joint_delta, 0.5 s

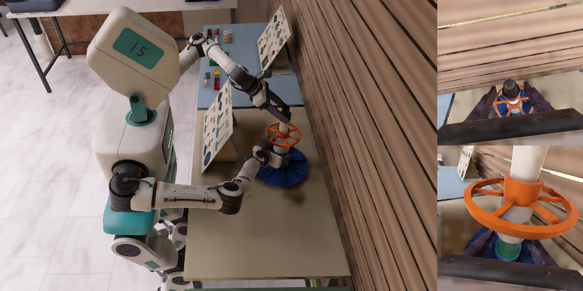R joints 77 -2 -110 69 -154 21 -112, 577 226 90, 51 68 -53, 80 -60 0, 85. L joints 112 55 -100 118 -116 70 -113, 574 223 316, 71 -2 -70, -2 -100 0, 76. Torso joints 332. Base. Camera 377 -851 1212, -5 71 -71, 100 3 -5

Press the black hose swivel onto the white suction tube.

R512568513609478542510500 L527525517551528538509500 B500500500
